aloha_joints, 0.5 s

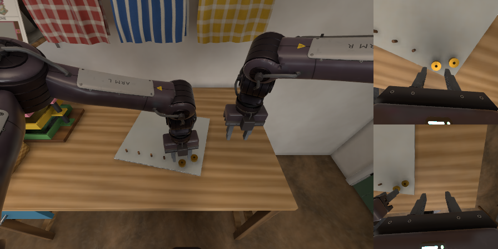R joints 123 35 -121 104 -73 23 -25, 481 -169 165, 0 0 -100, 0 -100 0, 46. L joints 106 12 -116 96 -66 13 2, 459 18 67, 0 0 -100, 17 -99 0, 44. Torso joints 684. Base. Head 0 47. Camera 136 -1 594, 68 0 -73, 0 -100 0
[1.853, 0.209, -2.026, 1.667, -1.150, 0.234, 0.044, 0.40, 2.139, 0.616, -2.105, 1.819, -1.278, 0.398, -0.432, 0.42, 0.684, 0.000, 0.000, 0.000, -0.001, 0.820]

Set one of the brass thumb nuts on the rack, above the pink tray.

[1.824, 0.199, -2.042, 1.649, -1.133, 0.212, 0.037, 0.37, 2.139, 0.616, -2.105, 1.819, -1.278, 0.398, -0.432, 0.42, 0.684, 0.000, 0.000, 0.000, -0.001, 0.820]
